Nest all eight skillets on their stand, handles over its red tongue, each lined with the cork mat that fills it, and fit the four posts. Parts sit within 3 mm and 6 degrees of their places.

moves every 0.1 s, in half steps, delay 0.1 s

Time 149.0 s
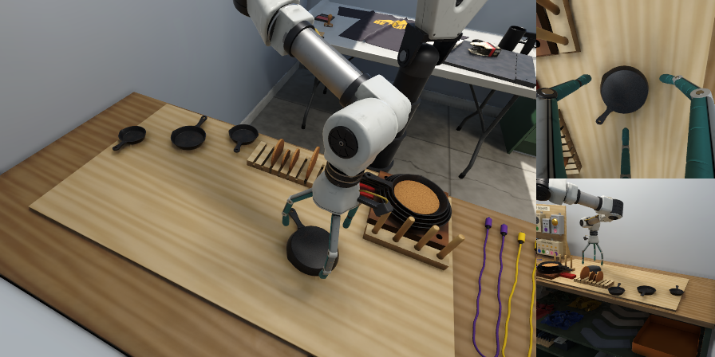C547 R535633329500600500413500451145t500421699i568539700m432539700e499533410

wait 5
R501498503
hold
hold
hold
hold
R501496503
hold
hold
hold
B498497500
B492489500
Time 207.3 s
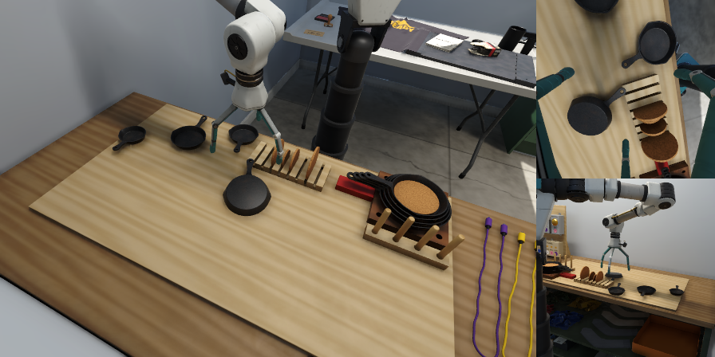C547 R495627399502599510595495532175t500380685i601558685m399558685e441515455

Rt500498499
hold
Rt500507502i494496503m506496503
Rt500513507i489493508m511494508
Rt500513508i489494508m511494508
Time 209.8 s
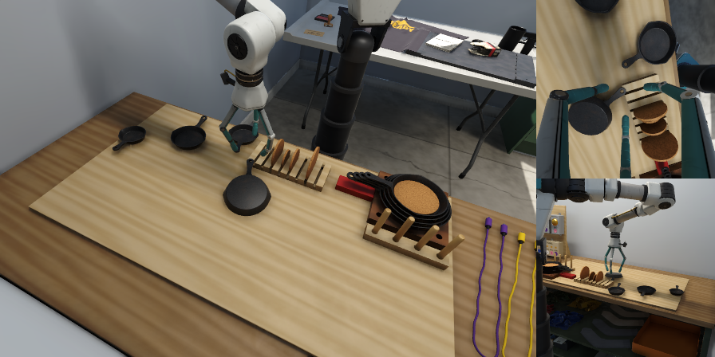C547 R495627399502599510595495532069t500461700i536521700m464520700e441515455

Rt500513500i490494500m511494500
Rt500513500i489494500m511494500
Rt500506500i489494500m511494500
Rt500505500i496497500m505497500
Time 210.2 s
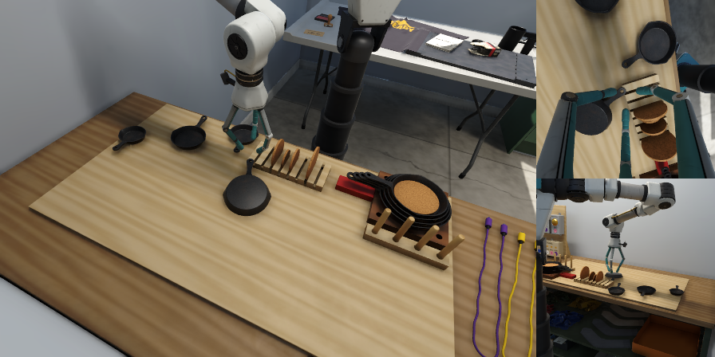C547 R495627399502599510595495532033t500478700i520512700m480512700e441515455

Rt500501500m501499500
Rt500507498i495497498m505497498
Rt500501500i497499500m502499500
Rt500503499i496498499m504498499
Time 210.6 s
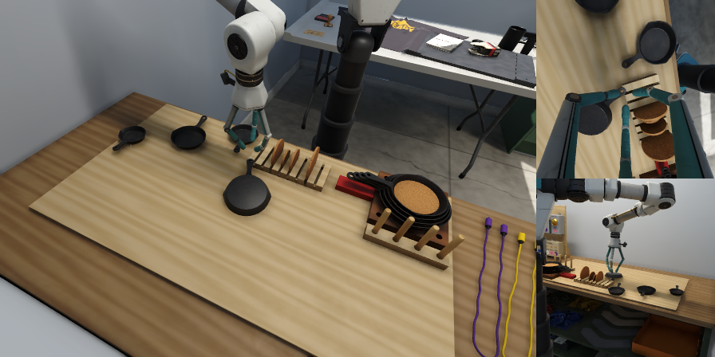C547 R495627399502599510595495532022t500483699i516509699m485509699e441515455

Rt500498501i501501501m499501501
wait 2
R502500501497506498500
R500502500494512494500
R498504499488520489500
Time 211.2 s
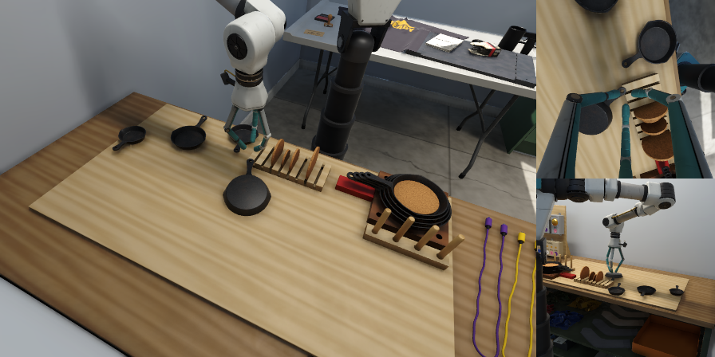C547 R495627399503600509595494529025t500481700i517510699m484509700e440515456

R497504496483528486500e490488551
R497506496479534484500
R500508496476538485500
R500508496474538485500
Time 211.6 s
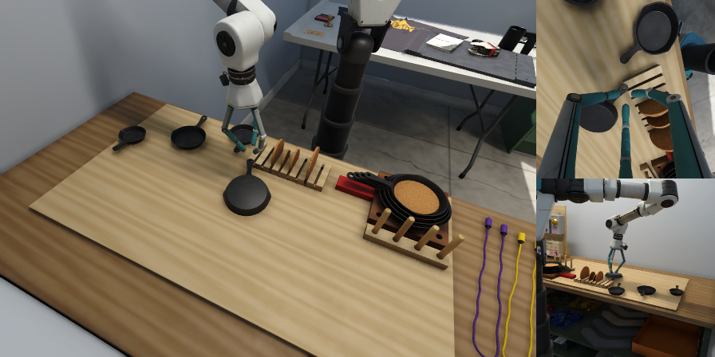C547 R495629397513599496599488511025t500481700i517510699m484509700e439513464

R500510496473538487500
R500510496473538487500e494488552
R500508496474538490500e496496548
R502508497473540492500
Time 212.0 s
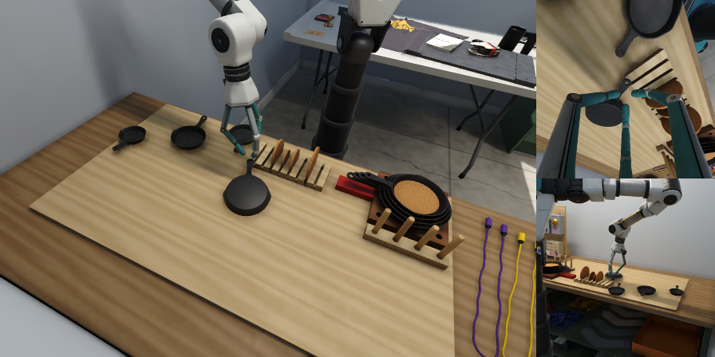C547 R495630394516596478598482492025t500481700i517510699m484509700e438511472

R505510496472540493500
R505510496472540493500
R505510496471538495500e500512516
R505512496470538497500e499514502
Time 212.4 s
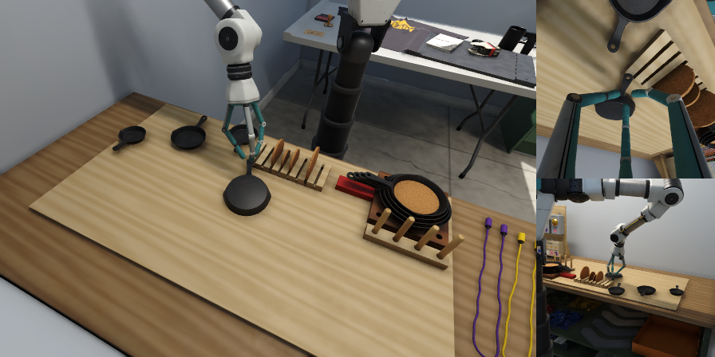C547 R494632392511591460594477474025t500481700i517510699m484509700e438512476

R507512495469538499500
R510512494470536500500e500518470
R510510494472536501500e502516455
R510506494477530501500e504514447
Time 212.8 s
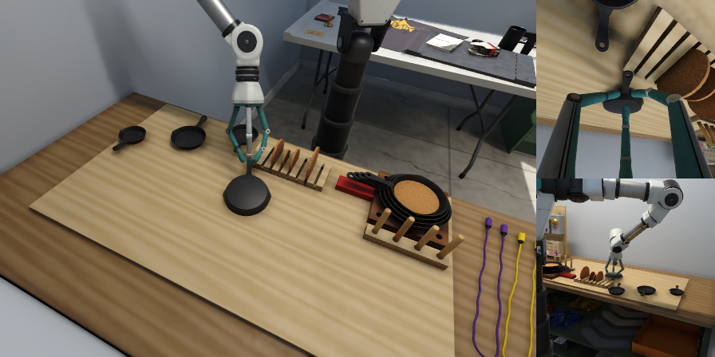C547 R495634390501584445587472459025t500481700i517510699m484509700e438515472

R507504495481524501500
hold
R503500499493508501500
hold
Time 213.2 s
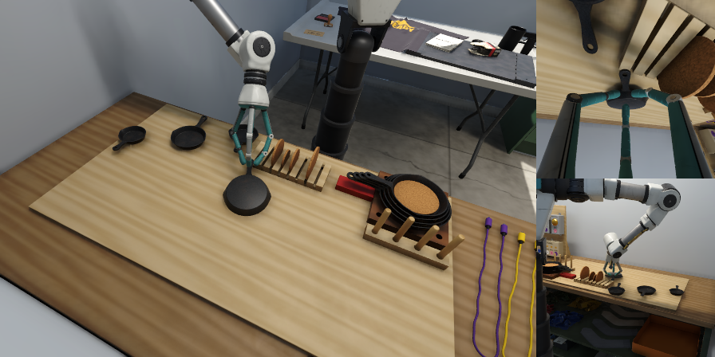C547 R495634389496580440583470454025t500481700i517510699m484509700e439517466

hold
hold
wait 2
R503512499502498501500
R503526499
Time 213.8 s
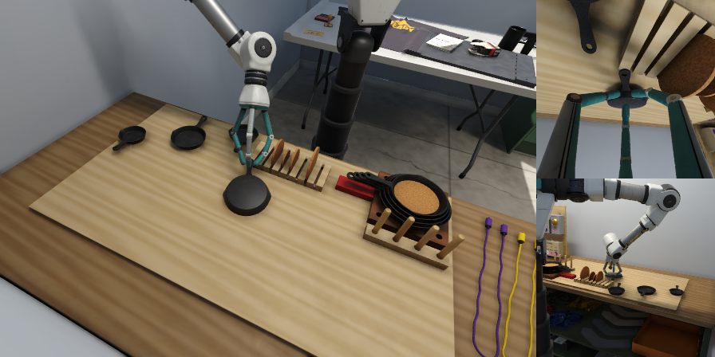C547 R495634389496580440583469454025t500481700i517510699m484509700e439517465

R503534499
R502532501
R502528501
R502522501
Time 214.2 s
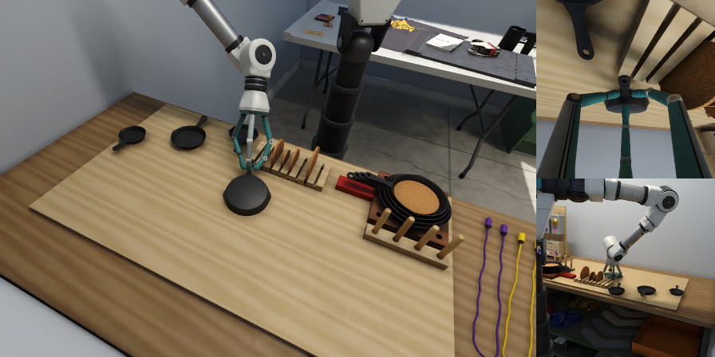C547 R495640389496580440584470454025t500481700i517510699m484509700e440519459

R502514501
hold
hold
hold
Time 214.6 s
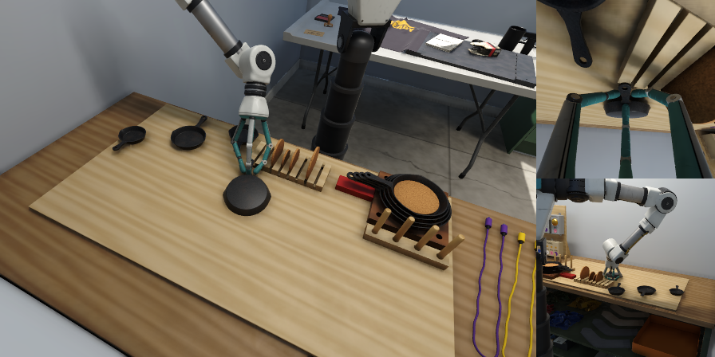C547 R495642389496580440584470454025t500481700i517510699m484509700e440520457

hold
Rt500506500i496497500m504497500
hold
Rt500506500i496497500m504497500
Rt500501500i496498500m501500500
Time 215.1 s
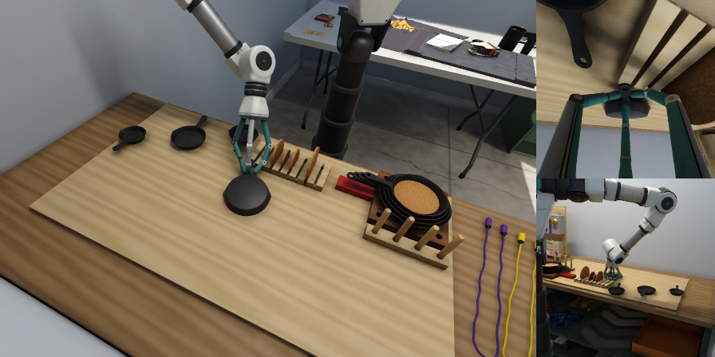C547 R495642389496580440584470454016t500486700i513507700m487508700e440520457

Ri495498500
Rt500505498i496498498m505497498
Rt500511497i491494496m512493496
Rt500512496i489493495m514492495
Ri488493495
Rm513491495
Ri487494495
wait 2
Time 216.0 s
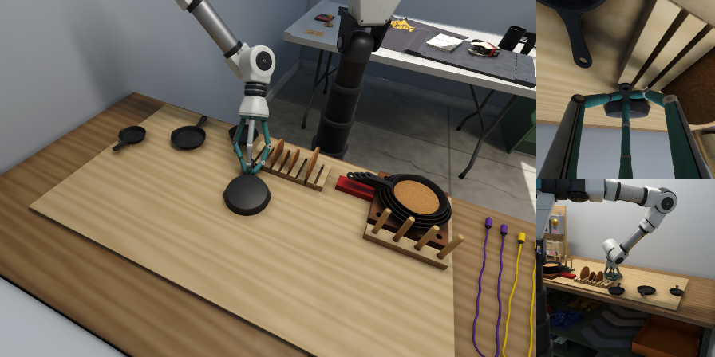C547 R495642389496580440584470454013t500488699i512506700m488507699e440520457

Ri486493494m514490494
Rt500511496
Ri485493494
hold
Rt500512496i484493494m515489494
R502496501
R503488499i483493493
R504478497500498500500
R503468495t500513495i483492493m516488493
R502460492
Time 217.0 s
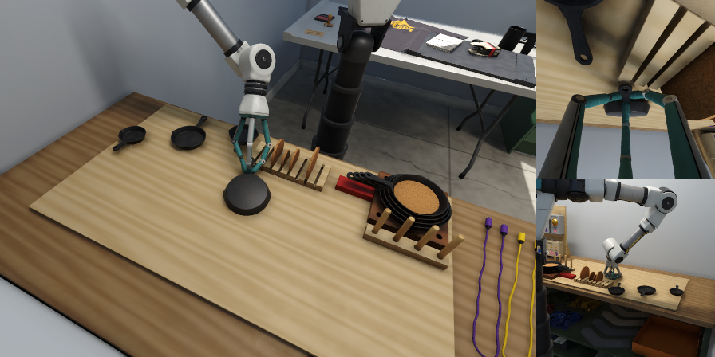C547 R495640388496580440584470455011t500488699i511506699m489506699e440519459

R501458489t500509497i487495495m510493497
R502458488502498501500t500510497i485493494m510493497
R502458485t500512496i484492493m512492496
R502458485t500512495i483491492m514491494
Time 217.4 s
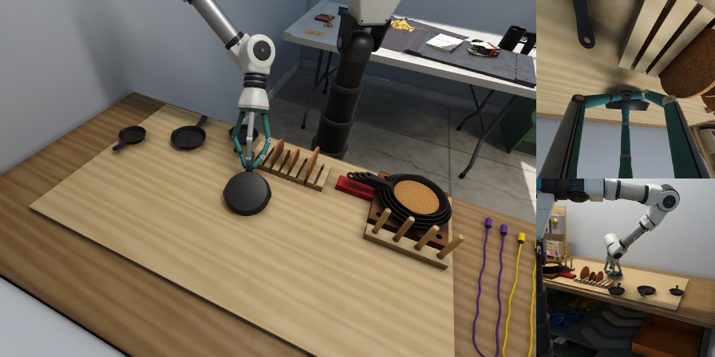C547 R495634386497580440584470455007t500491699i509503698m490506699e439517465

R501460482i485496494m515489494
R502462480i487498495m515488493
R501462478500498500500t500508497m515487493
R501462478
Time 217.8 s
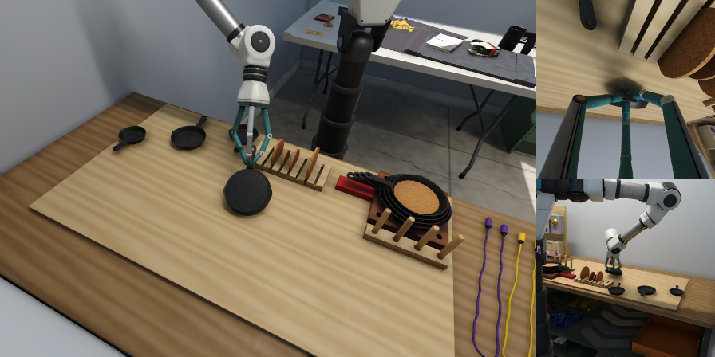C547 R495628383497580440585470456003t500493697i507502697m492505698e439515468

R502464476
R501466473i487498495m513491494
R500466470
R500468470500498500500
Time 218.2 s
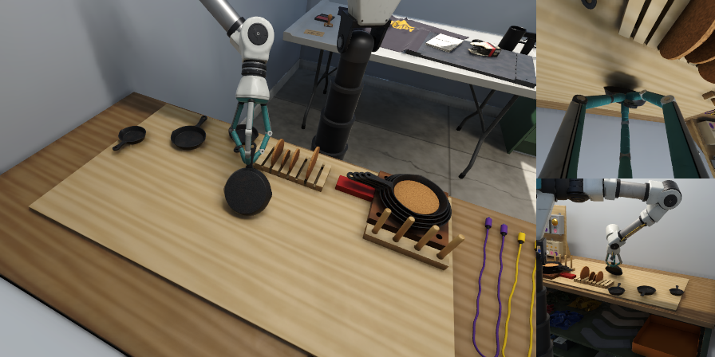C547 R494622378497580440585470456002t500494697i506503697m492503698e438515470

R501470473
R502474476
hold
R502490492t500507497i489494495m514495494
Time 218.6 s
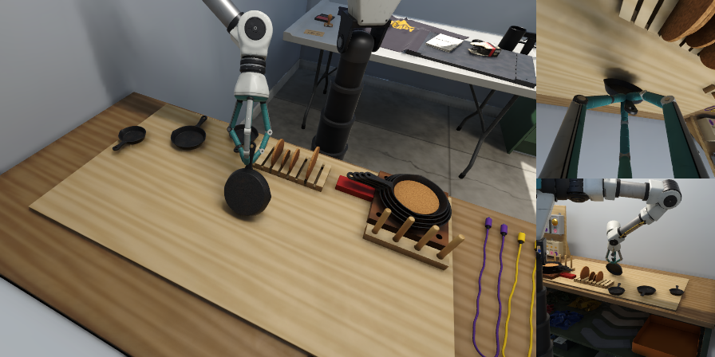C547 R494619374498580440585470457001t500495697i506503697m492502698e438514470

hold
Rt500507498m513495495
R502496501i488495495m512494495
Ri487496495
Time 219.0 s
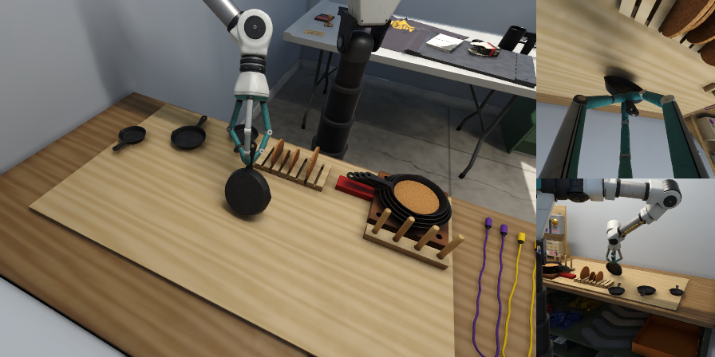C547 R494618374498580440585470457000t500496697i506502697m493503698e438514469

Rm512493495
hold
hold
R493492487509500496500
R487484474519500490500i487497496
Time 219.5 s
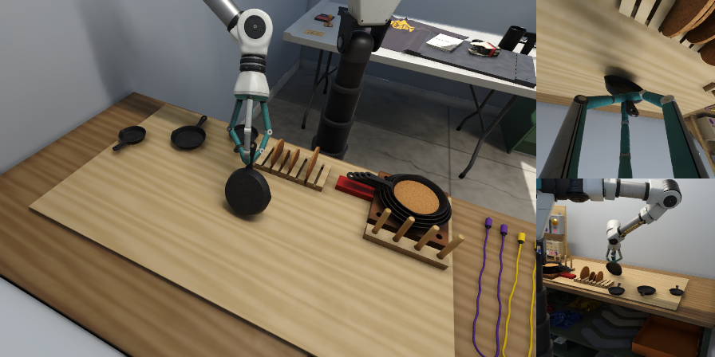C547 R494618374498580440585470457000t500496697i506502697m493503698e438514470

R483480465526500487500
R484480463528500486500
R485482462529500484500i487497495m512492494
R483482461532500483500
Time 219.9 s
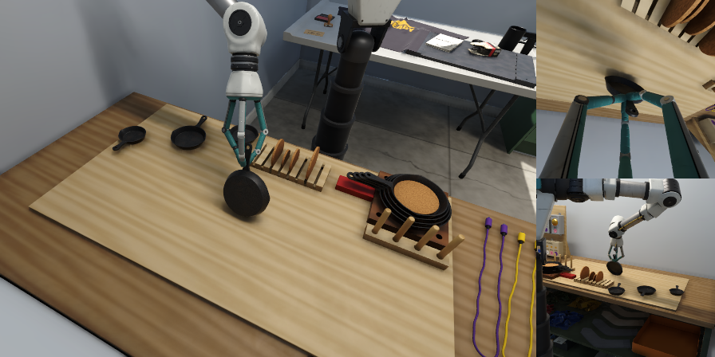C547 R492616369504587452583471453000t500496697i506502697m492503698e439513468

R482484458532500483500
R482486458532502483500i487498495m513492494
R485490462532504483500i487497495m513493494
R485492464529508484500m514496495
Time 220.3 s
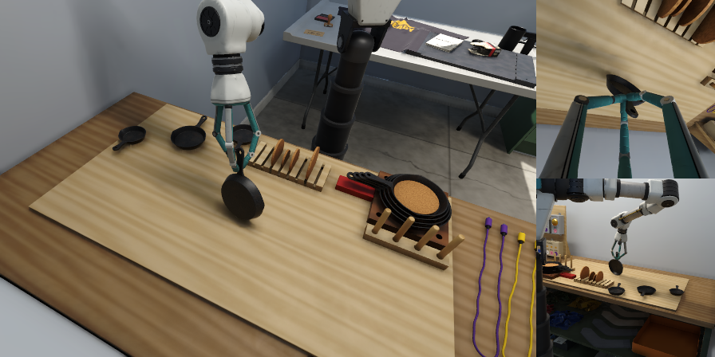C547 R488614363512594467580472448000t500497696i504505697m492499697e439514461

R490492469527512485500t500506498i491491496m514498496
R491494475524518486500
R492496482520522488500t500494504i507498504m500507503
R493496484517526489500t500497503i504496503m503505502
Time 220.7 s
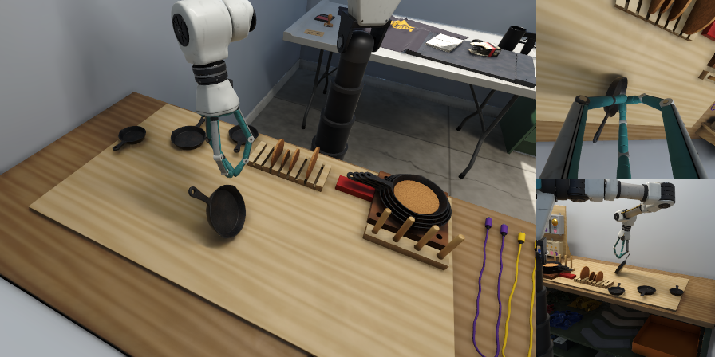C547 R486614358519597482573474436000t500496697i501506697m491498698e441515453

R491498488515528490500t500500502i502496502m505504501
R489498491513530489500t500504500i498497500m505499500
R490498494510526490500t500503499i497497499m504499499
Rt500505498i494495497m507497497
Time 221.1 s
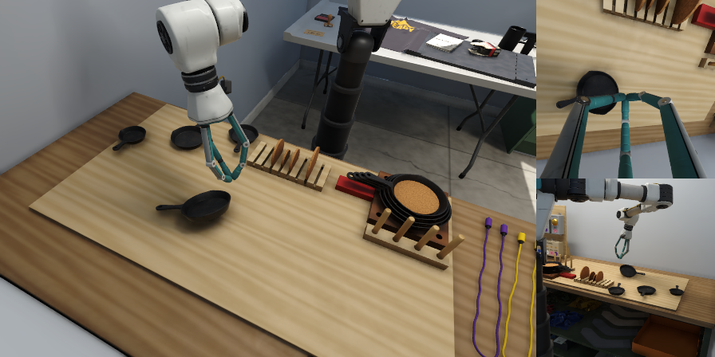C547 R484614356522596486560475424000t500494700i504504700m493503700e442515450

R497498501504508497500t500506498i493495497
hold
hold
Rt500505498
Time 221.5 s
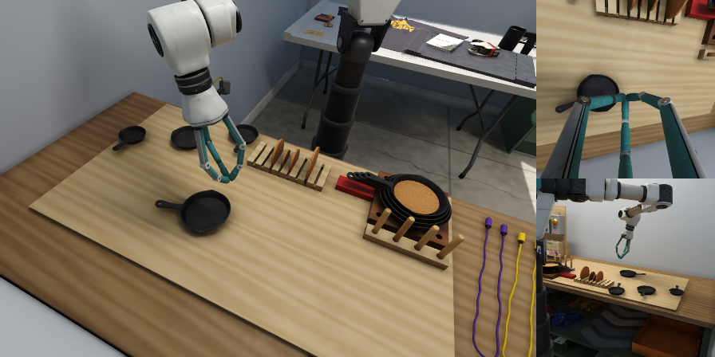C547 R484614356523596487557476421000t500495700i504504700m494503700e442515450

hold
R495502502501502503500t500496500i502499500m499501500
R485510498503506506500t500467504i529515504m473516504
R467526493507512513500t500436502i556531502m449530503
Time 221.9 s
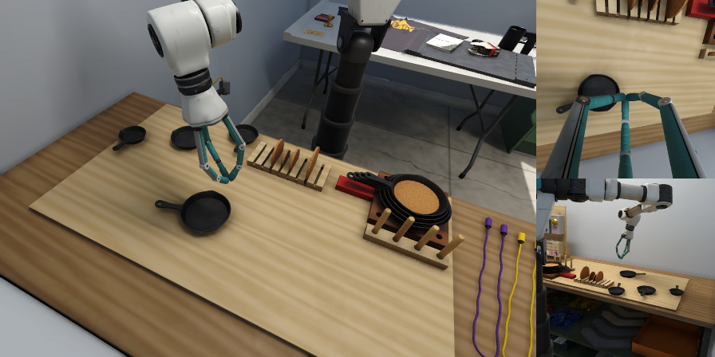C547 R483615356522597487556477421016t500484701i511507701m487507701e442516449

R450542491512518520500t500445500i556532499m444533498
R441560488516522525500t500463495i535520495
R439570487518524526500t500485497
R451570489517522523500
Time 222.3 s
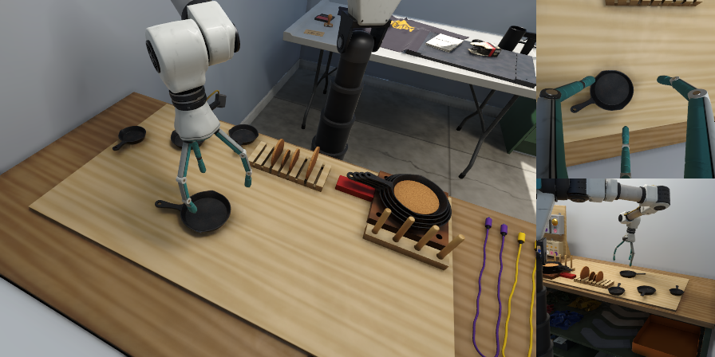C547 R472626354508600495548492413144t500421700i567539699m432539699e445518443

R469562494514518519500
R485542498510514515500
R496522500
hold
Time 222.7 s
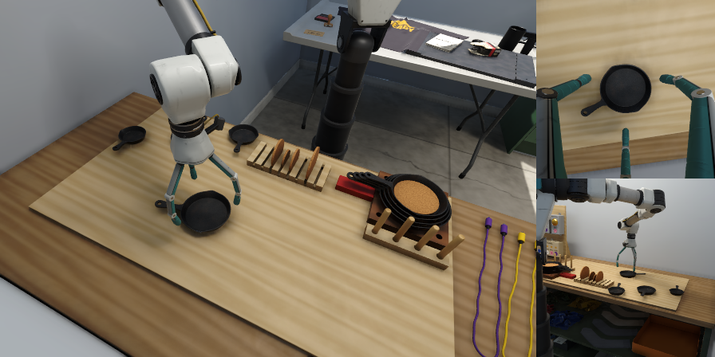C547 R468633353501600500542500409145t500421700i568539699m431540699e448521436

hold
hold
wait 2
R504508505
R505522503
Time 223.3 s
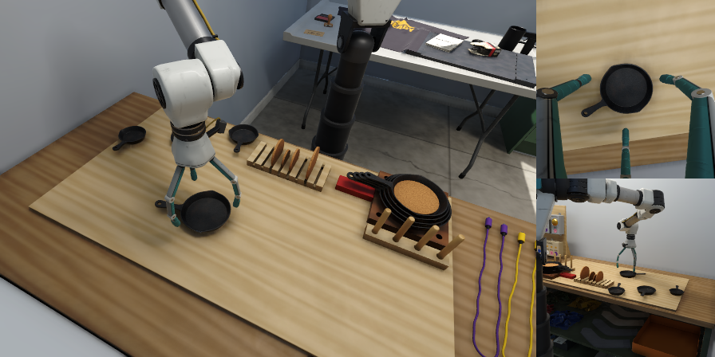C547 R469634353500600500542500409145t500421700i568539699m431540699e448521435

R505536503
R505544503
R504542505
R503534504
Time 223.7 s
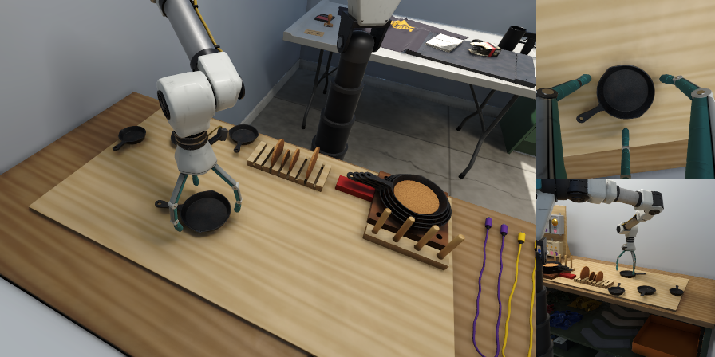C547 R469640353500600500542500409145t500421700i568539699m431540699e449524433

R503520504
hold
hold
hold
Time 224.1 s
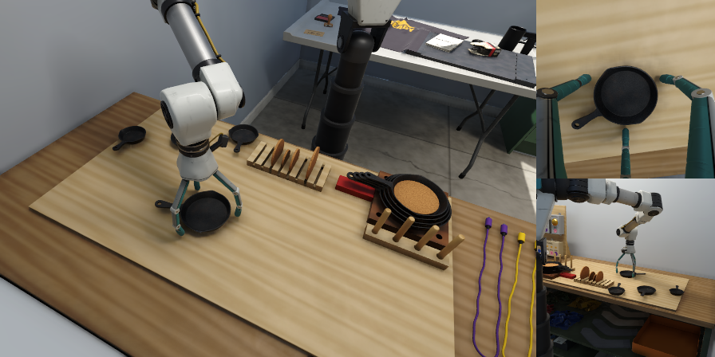C547 R469643354500600500542500409145t500421700i568539699m431540699e450525432

hold
Rt500505500i495497500m505497500
Rt500511500i490494500m510494500
Rt500512500i489493500m511494500
Rt500512500i490494500m511494500
Rt500505500i499499500m505497500
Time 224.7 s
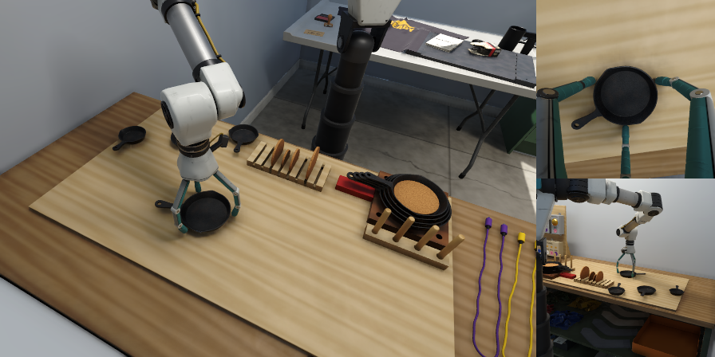C547 R469643354500600500542500409122t500433700i558533699m442534699e450525432

Ri496498501
Rt500507501i488493501m510494501
Rt500513500i481489500m517490500
R503488502t500514500i480489500m519489500
R507472504498502499500m519489500
R532458504
